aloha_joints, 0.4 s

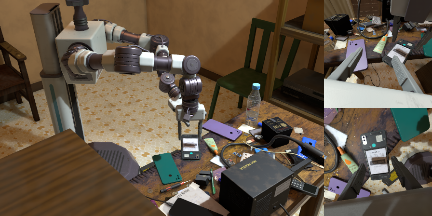R joints 115 39 -130 66 -78 19 17, 580 -437 51, 1 -13 -99, -99 -10 0, 69. L joints 82 -10 -97 74 -17 -34 -98, 607 -324 67, 60 -69 -40, -80 -54 -26, 80. Torso joints 537. Camera 564 -1512 874, -7 84 -53, 100 7 -3
[1.433, -0.172, -1.699, 1.287, -0.292, -0.596, -1.702, 0.77, 2.003, 0.676, -2.270, 1.161, -1.365, 0.340, 0.304, 0.66, 0.537]

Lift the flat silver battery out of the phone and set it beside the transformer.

[1.433, -0.171, -1.699, 1.287, -0.291, -0.596, -1.703, 0.77, 1.990, 0.652, -2.274, 1.122, -1.356, 0.382, 0.314, 0.66, 0.537]
